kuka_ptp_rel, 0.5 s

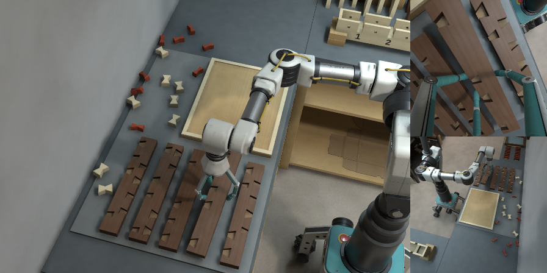R joints 100 -1 -85 86 90 -95 -33, 581 180 859, 1 0 -100, -49 87 0, 59, tips 0 -32 198, 41 26 200, -26 8 198. Torso joints 226. Base. Camera 393 1073 2259, 15 -61 -78, -96 -27 2

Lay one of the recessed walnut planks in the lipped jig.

PTP_REL {A1 1.09, A2 7.28, A3 0.65, A4 5.37, A5 1.91, A6 -0.60, A7 20.81}
GRIP(44.1)
SET_index({index_x 1.6, index_y -1.9, index_z 0.2})
SET_middle({middle_x 1.1, middle_y 4.1, middle_z 0.2})
SET_torso({t1 -1.0})
